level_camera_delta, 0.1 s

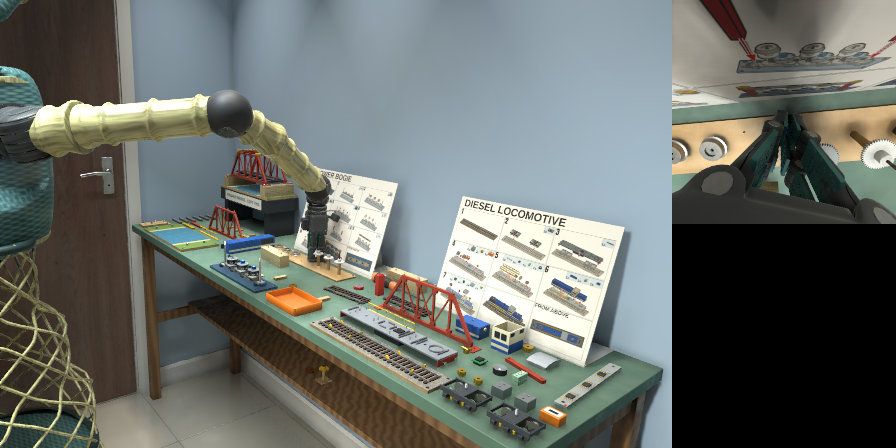R -53 504 1705, -1 100 0, 27 1 -96, 4. Base. Camera 529, 1 22 97, 100 -3 0

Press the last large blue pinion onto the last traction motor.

R500500500500500500496 B500500500
